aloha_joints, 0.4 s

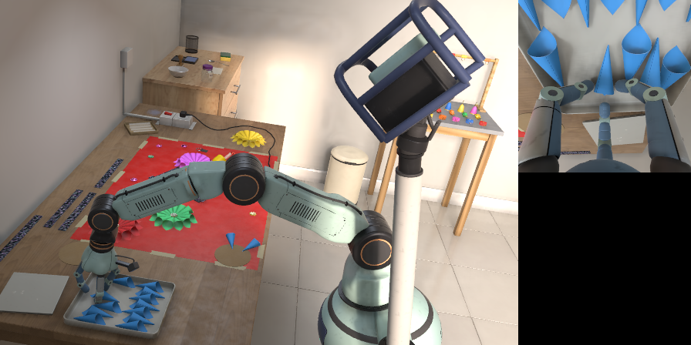R joints -10 51 56 -4 57 -46, 652 113 774, 11 0 -99, 54 84 6, 38, tips 0 -27 147, 23 13 147, -23 14 147. Torso joints 158. Base. Camera 218 1137 1722, 4 -89 -45, -99 -11 13
[-0.173, 0.882, 0.971, -0.062, 0.989, -0.802, 0.27, 0.000, -0.027, 0.147, 0.023, 0.013, 0.147, -0.023, 0.014, 0.147, 0.158, 0.000, 0.000, 0.000]

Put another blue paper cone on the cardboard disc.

[-0.178, 0.895, 0.945, -0.084, 1.002, -0.700, 0.27, 0.000, -0.027, 0.146, 0.023, 0.013, 0.146, -0.023, 0.014, 0.147, 0.158, 0.000, 0.000, 0.000]
